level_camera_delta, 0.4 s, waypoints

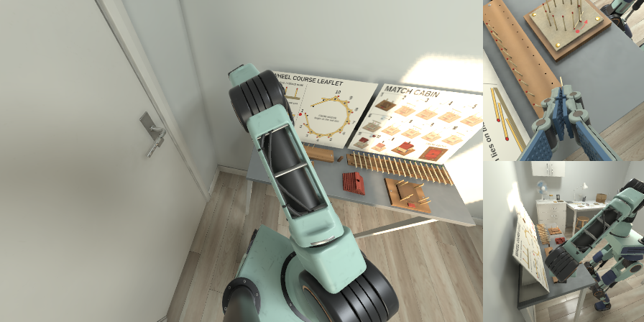R 124 563 491, 47 82 -34, -57 -2 -82, 1. Camera 649, 0 84 54, 100 0 0

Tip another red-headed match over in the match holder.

R496543500498501491499
